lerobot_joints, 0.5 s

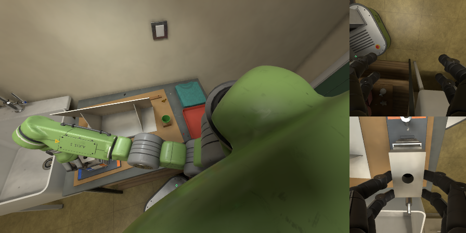R joints -40 10 72 27 135 130 19, 475 152 149, 5 10 -99, -91 42 0, 42, tips 18 -28 146, 18 29 145, -18 29 146, -18 -29 146. L joints 75 -62 81 86 131 133 -59, 144 435 49, 0 0 -100, 42 91 0, 101, tips 18 58 147, 18 -58 147, -18 -58 147, -18 59 147. Torso joints 698. Base. Camera 83 -46 731, 39 -37 -84, -68 -73 0
{"right_j1.pos": -40.4, "right_j2.pos": 10.1, "right_j3.pos": 72.2, "right_j4.pos": 27.1, "right_j5.pos": 135.3, "right_j6.pos": 130.3, "right_j7.pos": 18.8, "right_grip.pos": 33, "right_thumb_x.pos": 18.2, "right_thumb_y.pos": -28.4, "right_thumb_z.pos": 145.7, "right_index_x.pos": 18.4, "right_index_y.pos": 29.4, "right_index_z.pos": 145.4, "right_middle_x.pos": -18.4, "right_middle_y.pos": 29.0, "right_middle_z.pos": 145.9, "right_ring_x.pos": -18.4, "right_ring_y.pos": -28.7, "right_ring_z.pos": 146.0, "left_j1.pos": 75.2, "left_j2.pos": -61.7, "left_j3.pos": 80.8, "left_j4.pos": 85.9, "left_j5.pos": 131.1, "left_j6.pos": 132.9, "left_j7.pos": -58.7, "left_grip.pos": 80, "left_thumb_x.pos": 18.4, "left_thumb_y.pos": 58.3, "left_thumb_z.pos": 147.1, "left_index_x.pos": 18.4, "left_index_y.pos": -58.2, "left_index_z.pos": 147.0, "left_middle_x.pos": -18.4, "left_middle_y.pos": -57.8, "left_middle_z.pos": 147.3, "left_ring_x.pos": -18.4, "left_ring_y.pos": 58.6, "left_ring_z.pos": 146.8, "t1.pos": 697.6, "forward.pos": 0.0, "left.pos": 0.0, "turn_left.pos": 0.0}

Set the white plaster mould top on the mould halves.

{"right_j1.pos": -40.3, "right_j2.pos": 9.2, "right_j3.pos": 71.2, "right_j4.pos": 28.5, "right_j5.pos": 136.5, "right_j6.pos": 128.6, "right_j7.pos": 19.3, "right_grip.pos": 22, "right_thumb_x.pos": 18.2, "right_thumb_y.pos": -7.8, "right_thumb_z.pos": 138.4, "right_index_x.pos": 18.4, "right_index_y.pos": -1.2, "right_index_z.pos": 134.6, "right_middle_x.pos": -18.4, "right_middle_y.pos": -2.6, "right_middle_z.pos": 134.2, "right_ring_x.pos": -18.4, "right_ring_y.pos": 2.8, "right_ring_z.pos": 134.2, "left_j1.pos": 75.2, "left_j2.pos": -61.7, "left_j3.pos": 80.8, "left_j4.pos": 85.9, "left_j5.pos": 131.1, "left_j6.pos": 132.9, "left_j7.pos": -58.7, "left_grip.pos": 80, "left_thumb_x.pos": 18.4, "left_thumb_y.pos": 58.1, "left_thumb_z.pos": 147.1, "left_index_x.pos": 18.4, "left_index_y.pos": -58.6, "left_index_z.pos": 146.9, "left_middle_x.pos": -18.4, "left_middle_y.pos": -57.9, "left_middle_z.pos": 147.2, "left_ring_x.pos": -18.4, "left_ring_y.pos": 58.3, "left_ring_z.pos": 146.8, "t1.pos": 697.6, "forward.pos": 0.0, "left.pos": -0.1, "turn_left.pos": 0.0}
